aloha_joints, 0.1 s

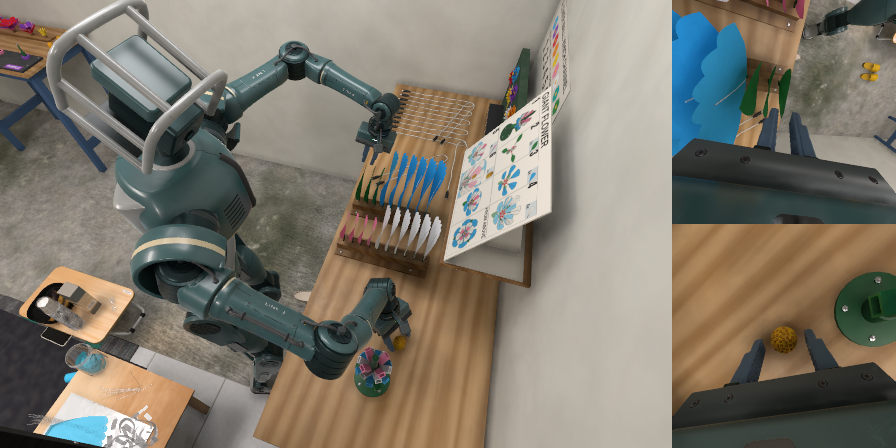R joints 73 32 -116 82 -127 66 126, 503 -253 807, 24 -34 -91, -82 -57 0, 56. L joints 98 41 -107 84 -79 90 -75, 492 256 1033, -18 8 -98, -89 42 20, 17. Torso joints 489. Base. Camera 317 -602 1877, 4 59 -81, 99 -11 -3
[1.711, 0.716, -1.872, 1.461, -1.379, 1.568, -1.303, 0.15, 1.279, 0.550, -2.032, 1.437, -2.216, 1.155, 2.198, 0.51, 0.489, 0.000, 0.000, 0.000]

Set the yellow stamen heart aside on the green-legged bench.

[1.711, 0.716, -1.872, 1.461, -1.379, 1.568, -1.303, 0.15, 1.262, 0.544, -2.033, 1.408, -2.223, 1.135, 2.190, 0.51, 0.489, 0.000, 0.000, 0.000]
